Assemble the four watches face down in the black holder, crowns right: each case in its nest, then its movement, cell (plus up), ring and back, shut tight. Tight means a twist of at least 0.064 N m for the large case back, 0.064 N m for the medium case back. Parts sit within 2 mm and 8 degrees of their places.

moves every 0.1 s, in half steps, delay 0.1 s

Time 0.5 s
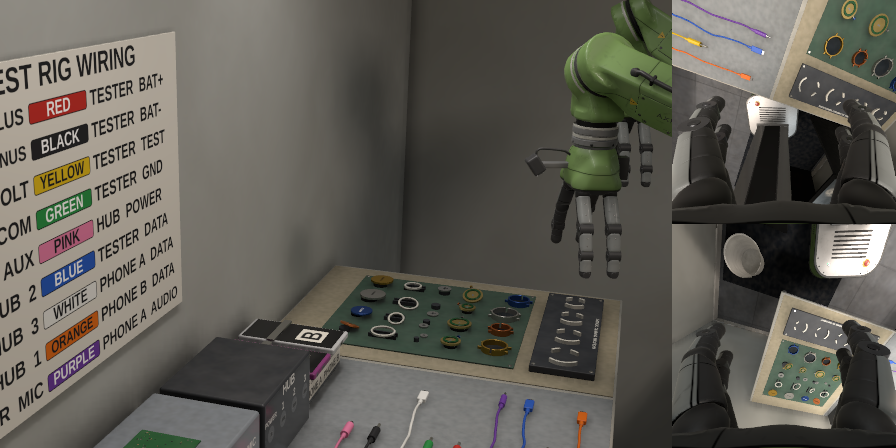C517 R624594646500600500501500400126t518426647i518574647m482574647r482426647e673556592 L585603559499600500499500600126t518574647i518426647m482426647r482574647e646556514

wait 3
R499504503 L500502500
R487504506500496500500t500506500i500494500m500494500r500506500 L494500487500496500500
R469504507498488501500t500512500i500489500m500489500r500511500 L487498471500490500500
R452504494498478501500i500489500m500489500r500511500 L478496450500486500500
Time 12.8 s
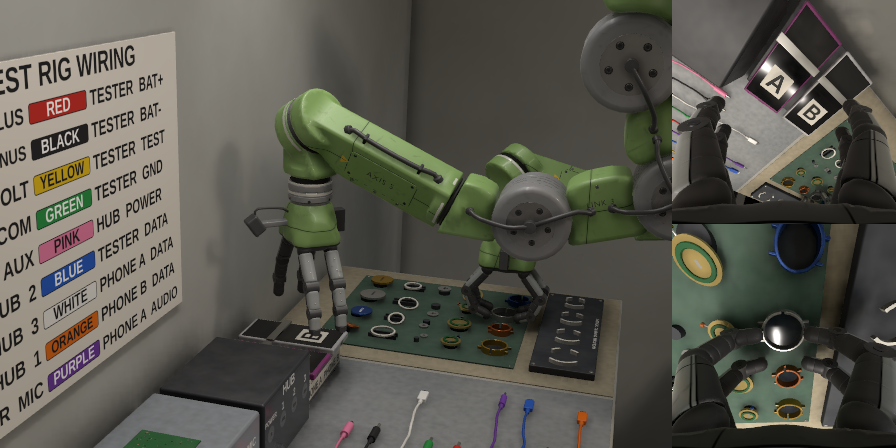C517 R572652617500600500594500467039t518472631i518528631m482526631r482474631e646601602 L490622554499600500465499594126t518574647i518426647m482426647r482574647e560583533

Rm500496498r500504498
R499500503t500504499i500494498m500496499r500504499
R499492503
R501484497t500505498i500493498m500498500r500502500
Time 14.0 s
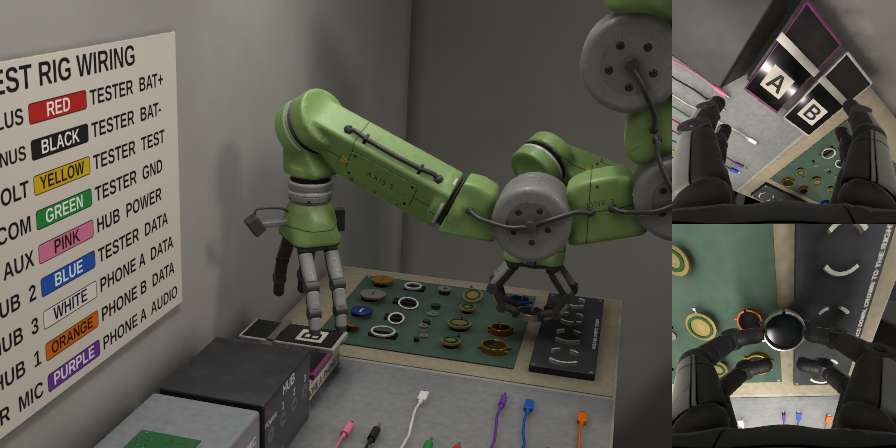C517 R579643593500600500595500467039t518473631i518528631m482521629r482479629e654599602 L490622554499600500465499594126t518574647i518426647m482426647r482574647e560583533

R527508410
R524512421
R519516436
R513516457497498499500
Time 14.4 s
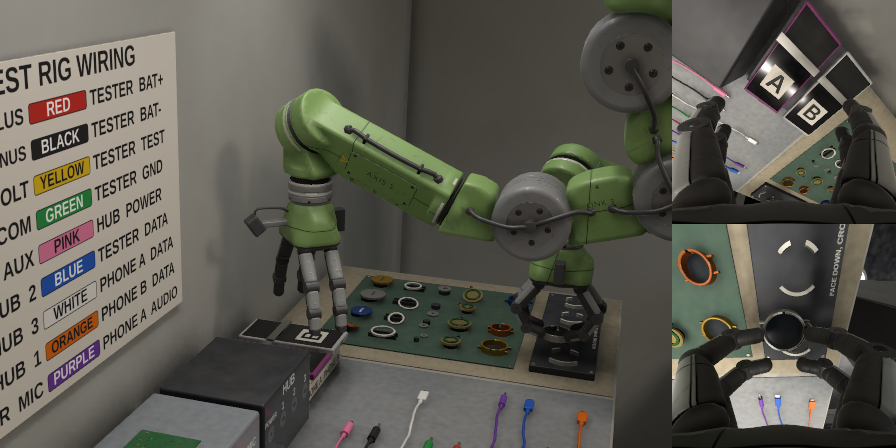C517 R585645576500600500595500467039t518473631i518528631m482521629r482479629e654601604 L490622554499600500465499594126t518574647i518426647m482426647r482574647e560583533

R508516474
R504514491
hold
R499504503
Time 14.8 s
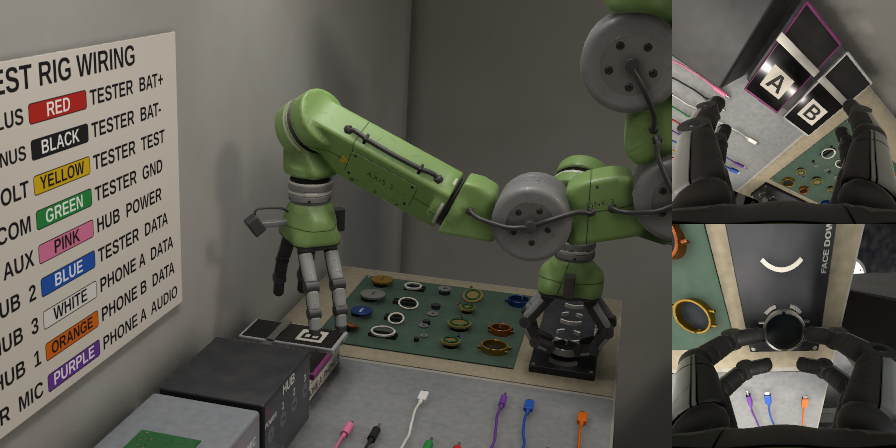C517 R586647572500600499595500468039t518473631i518528631m482521629r482479629e654602604 L490622554499600500465499594126t518574647i518426647m482426647r482574647e560583533

hold
hold
R499504503502500499500
R499508503
R498510501
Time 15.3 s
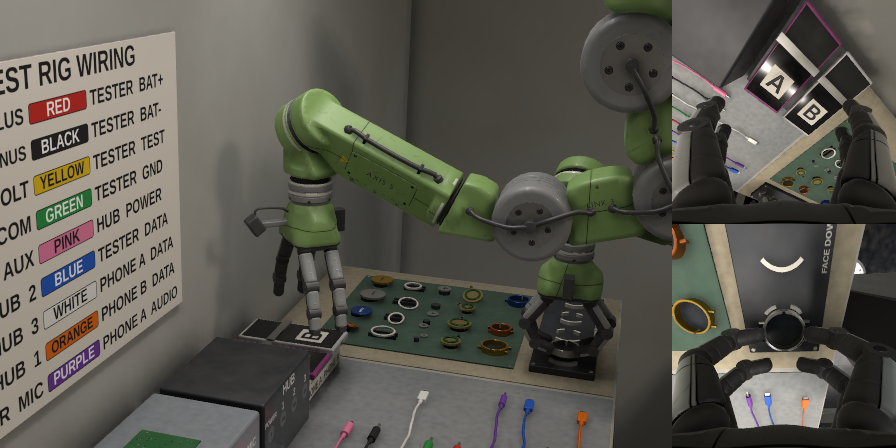C517 R585647572501600500595499468039t518473631i518528631m482521629r482479629e653602604 L490622554499600500465499594126t518574647i518426647m482426647r482574647e560583533

R499512503
R499512503
R499510503
hold
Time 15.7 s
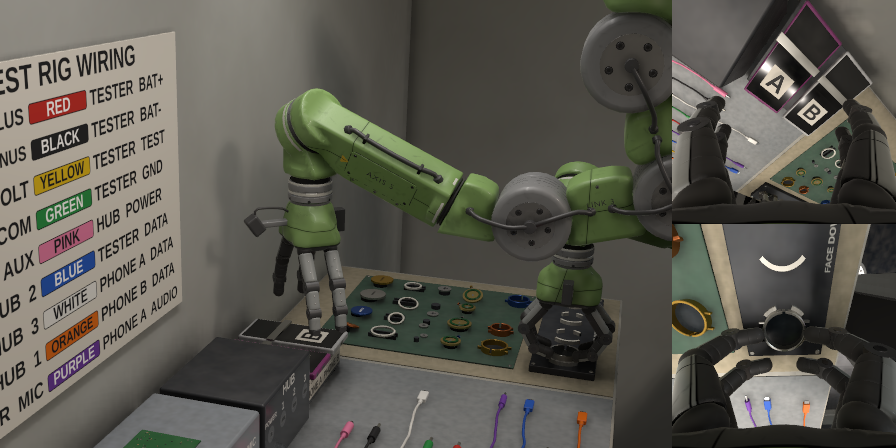C517 R585650572501600500595499468039t518473631i518528631m482521629r482479629e653603604 L490622554499600500465499594126t518574647i518426647m482426647r482574647e560583533

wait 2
R499504503t500502499i500496499
R499506503t500501500i500499500
Rt500499500i500501500m500501500r500499500
R499502503t500498500i500502500m500502500r500498500
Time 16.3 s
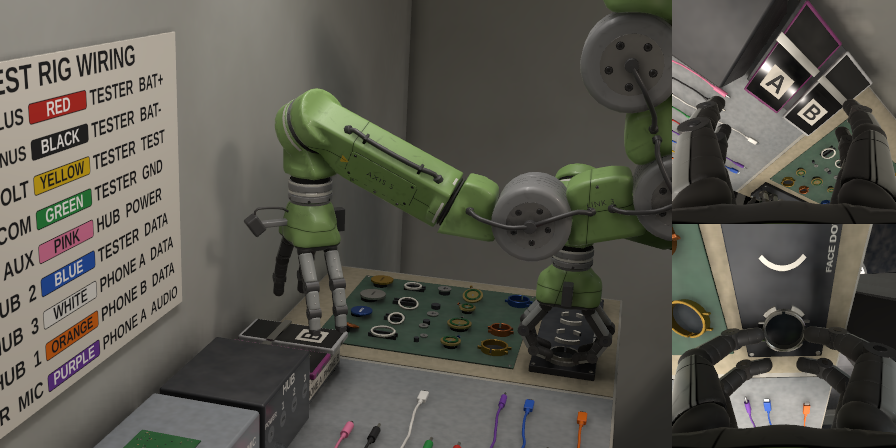C517 R585650572501600500595499468039t518473631i518528631m482521629r482479629e653603604 L490622554499600500465499594126t518574647i518426647m482426647r482574647e560583533

R499498503t500497500i500503500m500503500r500497500
R499492503t500496500i500505501m500507500r500493500
Ri500503500m500508501r500493501
R501500502i500501499r500494501
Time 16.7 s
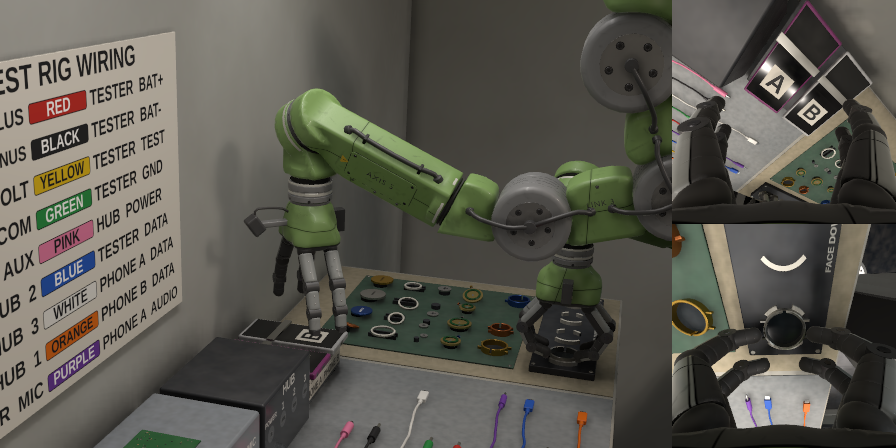C517 R585649572501600500595499468047t518469631i518532631m482527629r482473629e653603604 L490622554499600500465499594126t518574647i518426647m482426647r482574647e560583533

Ri500499499m500504501r500496501
Rm500502501
R498500504t500502500i500498500m500500501r500500501
R491490508500502500500i500496499m500496499r500504499
R480478513500504500500t500508498i500487496m500486496r500514496
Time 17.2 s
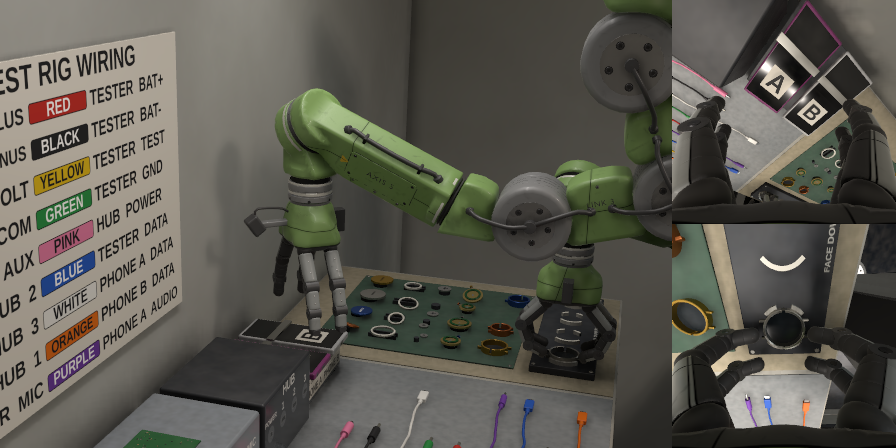C517 R585648572501600500595499468045t518469631i518531630m482531630r482470630e653602604 L490622554499600500465499594126t518574647i518426647m482426647r482574647e560583533

R457478522500508500500t500502500i500498500m500498500r500502500
R437484532500512500500t500499500i500502501m500503501r500497501
R424496540500512500500
R418506542501512502500t500498500i500504501
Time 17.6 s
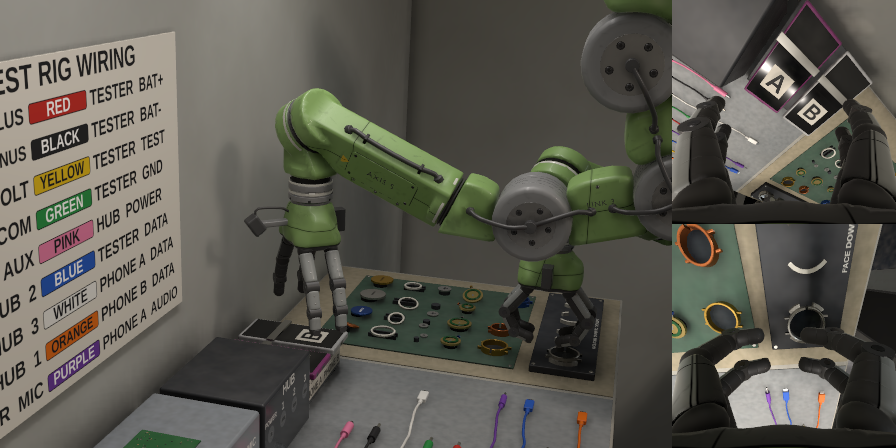C517 R575644577501600500592499462039t518471631i518527630m482527630r482474630e643601600 L490622554499600500465499594126t518574647i518426647m482426647r482574647e560583533

R431518536501512502500
R447526528501512502500
R470526516499508503500
R486522508499504503500
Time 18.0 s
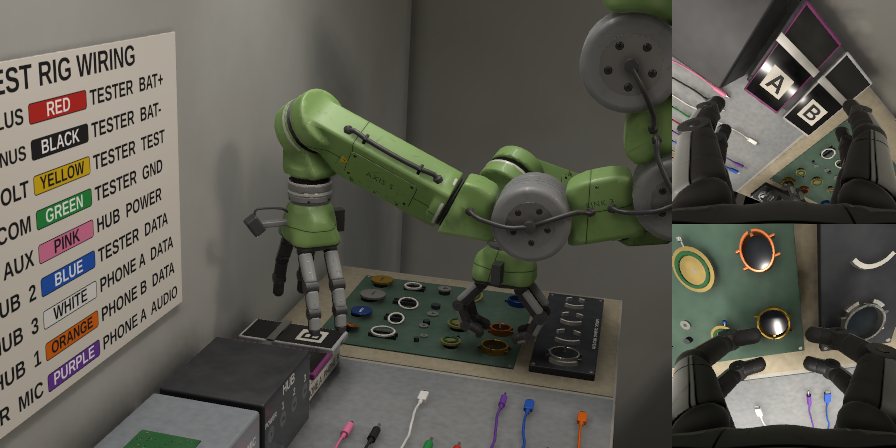C517 R561647583501600500589499454043t518470631i518529630m482529630r482471630e634602599 L490622554499600500465499594126t518574647i518426647m482426647r482574647e560583533

hold
R499506503
hold
hold
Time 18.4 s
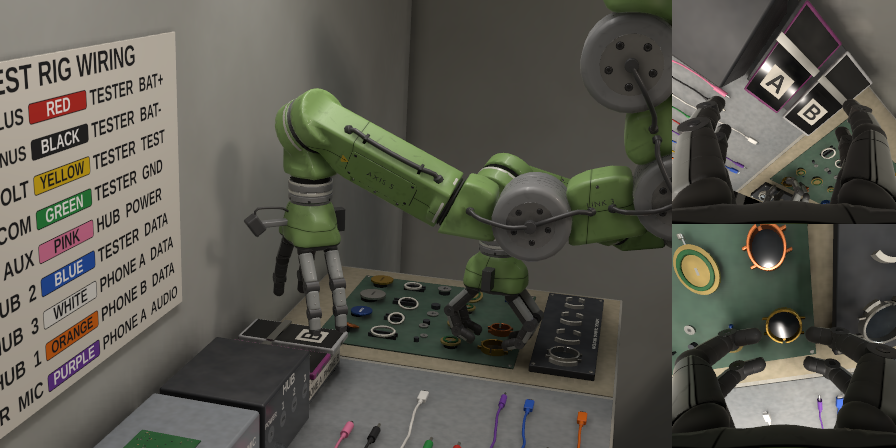C517 R560649584500600500588500453043t518470631i518529630m482529630r482471630e635603599 L490622554499600500465499594126t518574647i518426647m482426647r482574647e560583533

R501512502
R501518502
R501518502
R499514503
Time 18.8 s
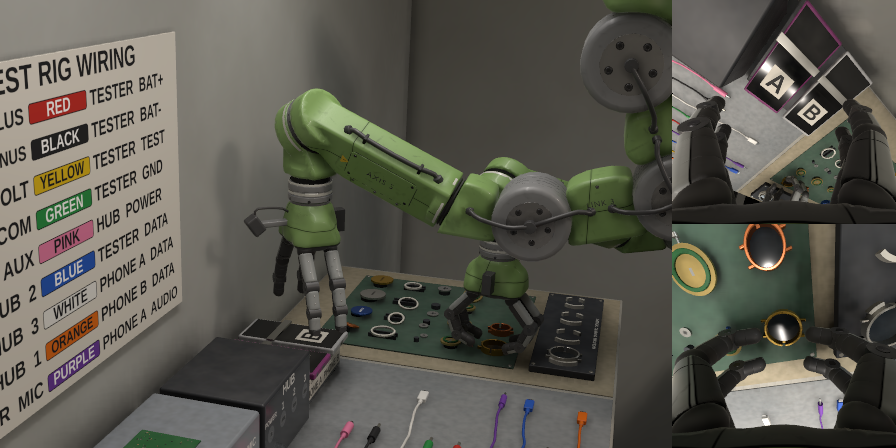C517 R561651583500600500588500453043t518470631i518529630m482529630r482471630e635604599 L490622554499600500465499594126t518574647i518426647m482426647r482574647e560583533

hold
hold
hold
hold
Rt500505500i500497500m500498500r500502500
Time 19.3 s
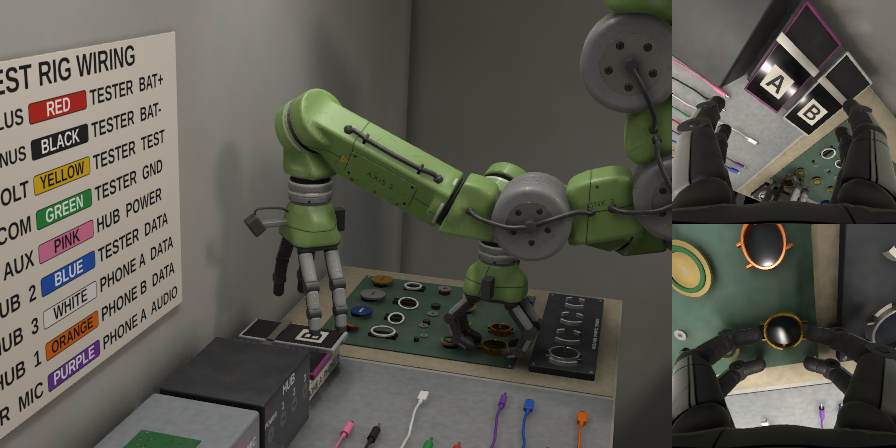C517 R561652584500600500588500453043t518470631i518529630m482529630r482471630e635604599 L490622554499600500465499594126t518574647i518426647m482426647r482574647e560583533

Rt500507500i500495500m500495500r500504500
hold
Ri500495500m500495500r500504500
Rt500499499i500498499m500499500r500501500
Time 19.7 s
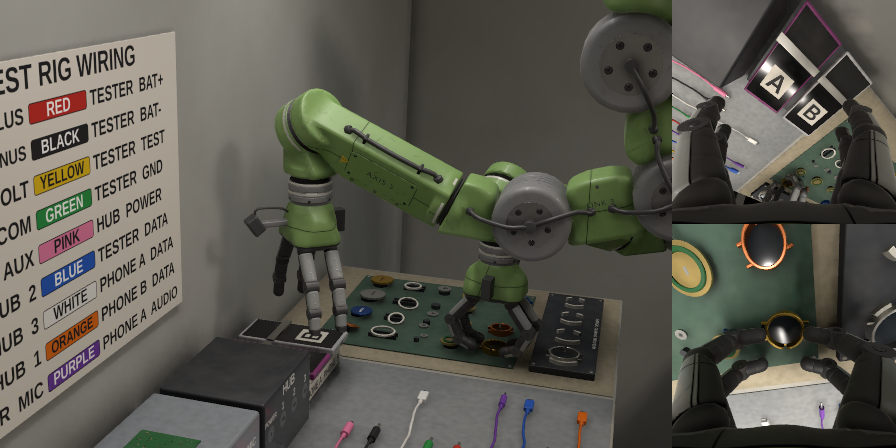C517 R561652584500600500588500453035t518475631i518527631m482525630r482475630e635604599 L490622554499600500465499594126t518574647i518426647m482426647r482574647e560583533

Rt500501498i500495498m500497499r500503499
Ri500495498r500503499
R499496503t500504499i500494499m500496499r500504499
R499488503500502500500r500504499
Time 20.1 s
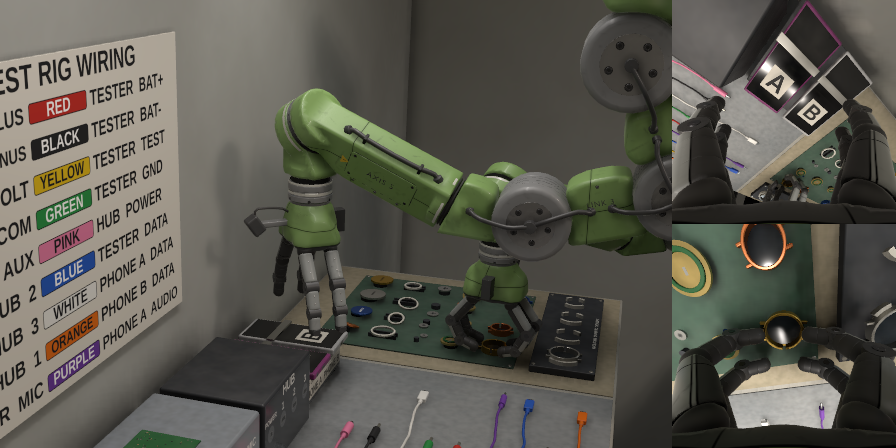C517 R561652584500600500589500453035t518474630i518526630m482522629r482478629e635604599 L490622554499600500465499594126t518574647i518426647m482426647r482574647e560583533

R499484503500512500500t500505499i500494499
R500488504499524498500i500493498m500498500
R503486508499544498500
R506484513500560500500
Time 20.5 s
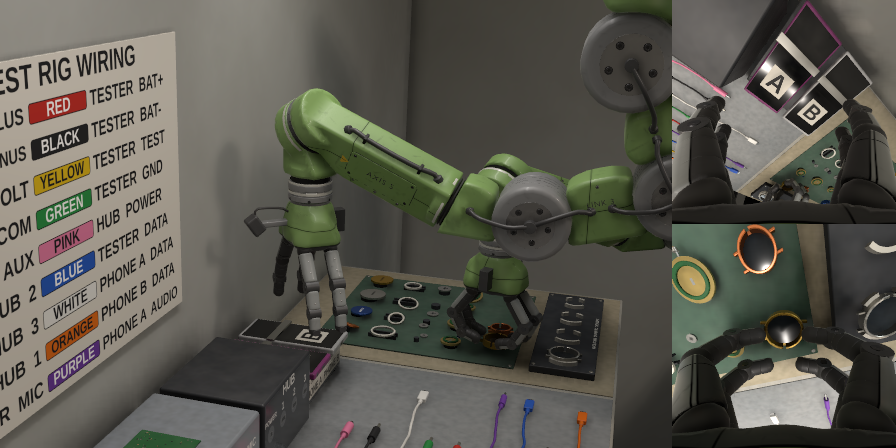C517 R561648584500600500579500438035t518475631i518526631m482519629r482480629e634603599 L490622554499600500465499594126t518574647i518426647m482426647r482574647e560583533

R513484518500572500500
R522486520500578500500
R527490521500580500500
R527494521500580500500
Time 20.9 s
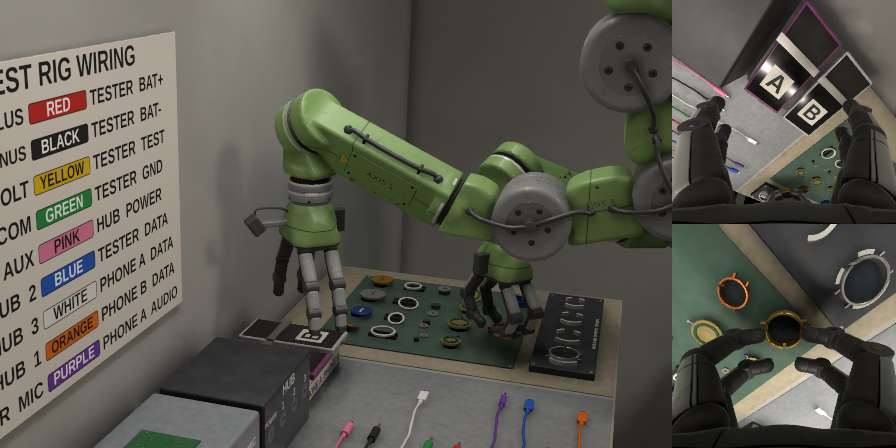C517 R564645587500600500541500409035t518475631i518526631m482519629r482481629e637604599 L490622554499600500465499594126t518574647i518426647m482426647r482574647e560583533

R530496522499580498500
R531496523499580498500
R534498524501578497500
R535500523502578499500
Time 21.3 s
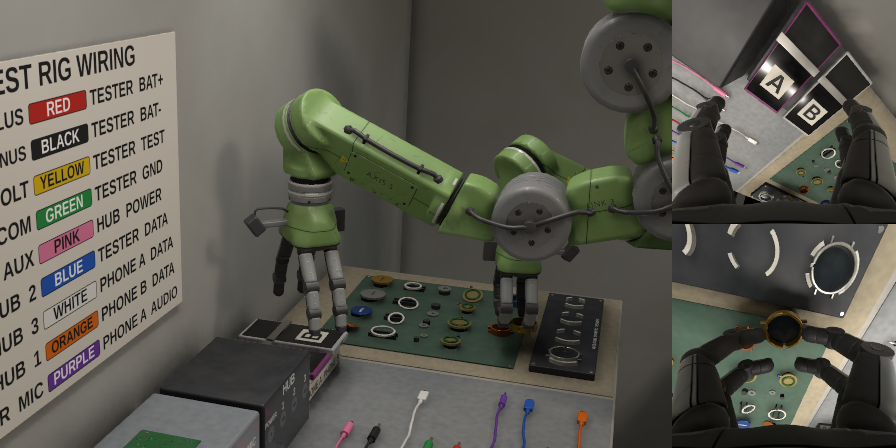C517 R571643592500600500477500403035t518475631i518526631m482519629r482481629e644606601 L490622554499600500465499594126t518574647i518426647m482426647r482574647e560583533

R539502521500580500500
R541504521500580500500
R540504520499580498500
R542506519499578498500
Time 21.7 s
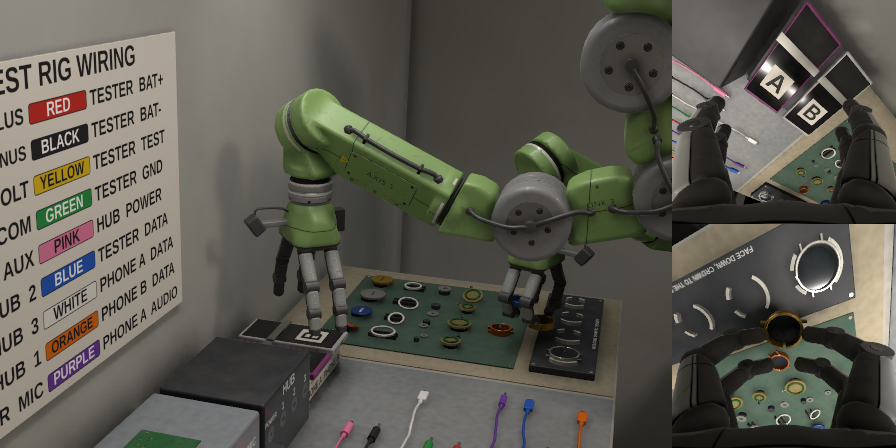C517 R580643596500600500427500432035t518475631i518526631m482519629r482481629e652608602 L490622554499600500465499594126t518574647i518426647m482426647r482574647e560583533

R543506516499578498500
R543508516502580499500
R543512513502580499500
R541514512499578498500
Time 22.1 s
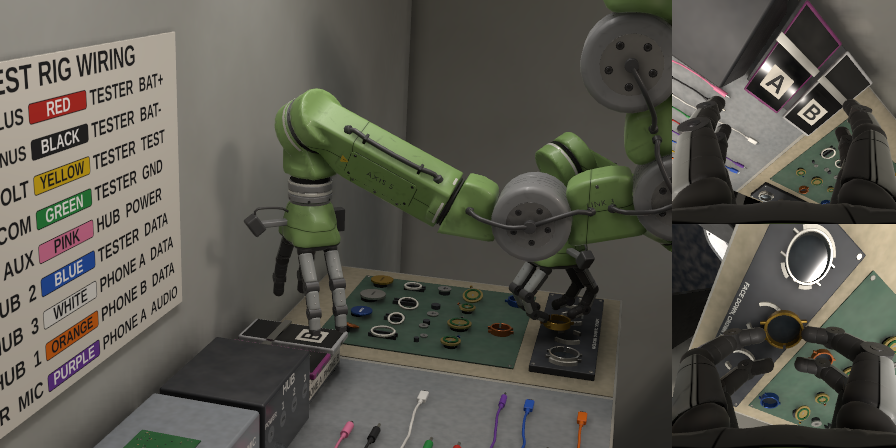C517 R589644598500600500401500483035t518475631i518526631m482519629r482481629e661610602 L490622554499600500465499594126t518574647i518426647m482426647r482574647e560583533

R534516509499572498500
R525516506500560500500
R514514503500542500500
R507510503499524498500
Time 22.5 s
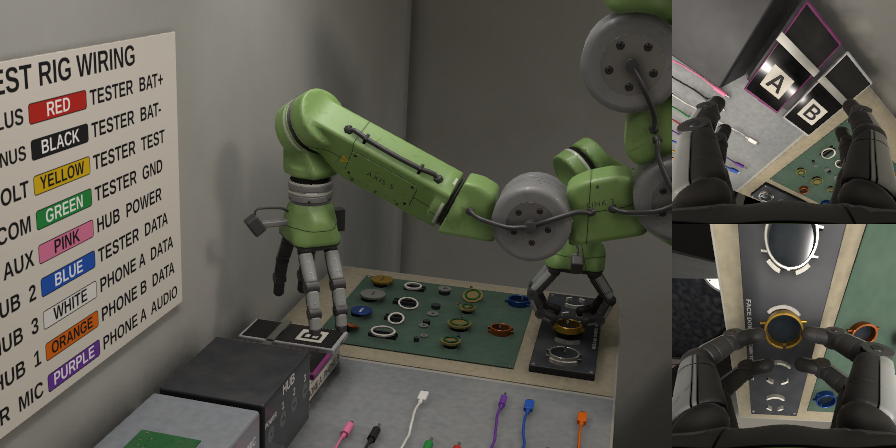C517 R595647599500600500404500527035t518475631i518526631m482519629r482481629e666612602 L490622554499600500465499594126t518574647i518426647m482426647r482574647e560583533

R504506502499512498500
R501506502
hold
hold
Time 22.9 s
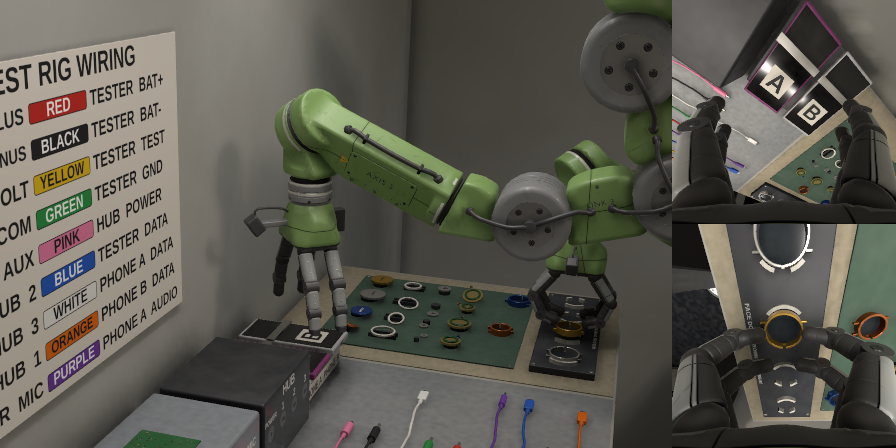C517 R595647599500600500405501532035t518475631i518526631m482519629r482481629e666613601 L490622554499600500465499594126t518574647i518426647m482426647r482574647e560583533

R500504504
R500508504
R499510503
R499512503e504498502
R499512503e506496501
